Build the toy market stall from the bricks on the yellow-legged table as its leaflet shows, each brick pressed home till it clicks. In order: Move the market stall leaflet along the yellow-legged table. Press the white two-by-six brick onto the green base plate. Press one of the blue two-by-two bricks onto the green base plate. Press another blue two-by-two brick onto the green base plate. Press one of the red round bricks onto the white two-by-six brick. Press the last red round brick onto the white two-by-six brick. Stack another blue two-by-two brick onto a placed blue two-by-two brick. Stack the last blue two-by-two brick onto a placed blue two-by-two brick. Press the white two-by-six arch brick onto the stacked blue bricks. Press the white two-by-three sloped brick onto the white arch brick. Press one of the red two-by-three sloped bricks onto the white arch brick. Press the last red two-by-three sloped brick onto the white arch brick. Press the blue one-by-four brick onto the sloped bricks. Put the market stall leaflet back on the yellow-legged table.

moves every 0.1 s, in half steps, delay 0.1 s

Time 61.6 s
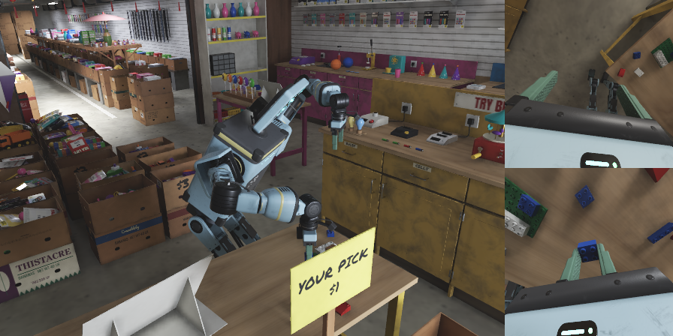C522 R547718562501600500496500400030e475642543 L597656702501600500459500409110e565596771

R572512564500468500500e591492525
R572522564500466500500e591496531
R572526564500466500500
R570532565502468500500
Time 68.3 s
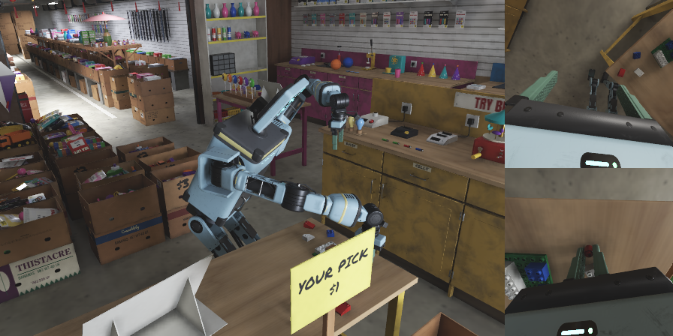C522 R609742583500600500576500435015e535665583 L597656702501600500459500409110e565595771

hold
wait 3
R500488500
R497472505
R479460525500504500500
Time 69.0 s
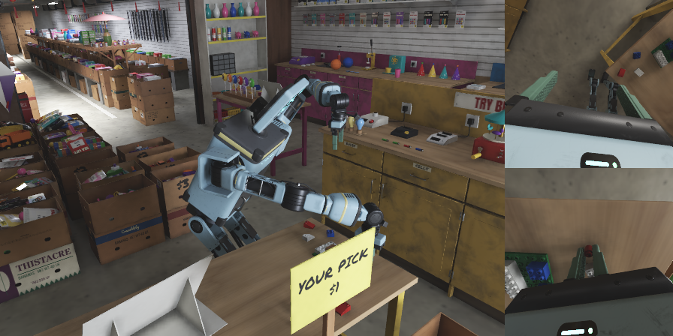C522 R609739583500600500576500435014e535663582 L597656702501600500459500409110e565595771

R459456549500510500500e477446455
R438462562500514502500
R423472568500514502500
R410484560500516502500
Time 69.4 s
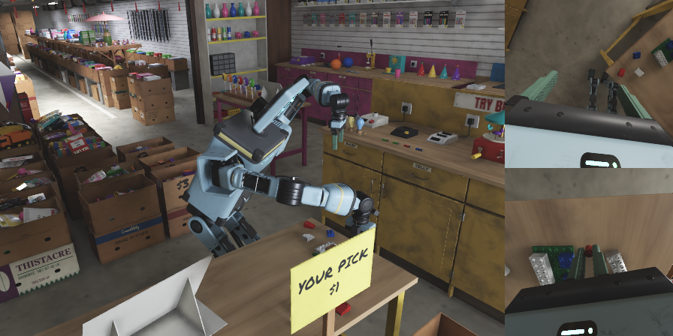C522 R599732594500600500571500430014e530654574 L597656702501600500459500409110e565596771

R402490549502518502500
R398496535502516502500e453470456
R398502523500516502500
R409506511500514502500
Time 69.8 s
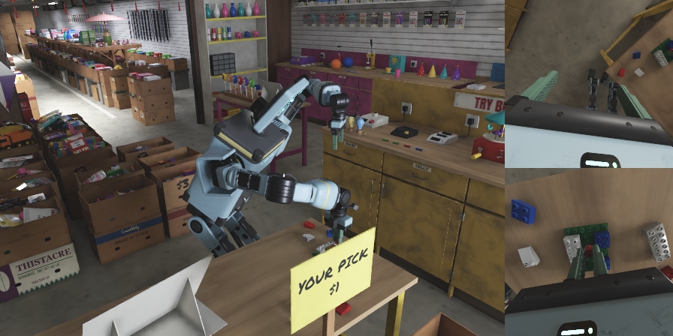C522 R576730604500600500561500421014e518646562 L597656702501600500459500409110e565596771

R428508503500510502500
R451508499500506502500
R471506498500504502500
R488504498
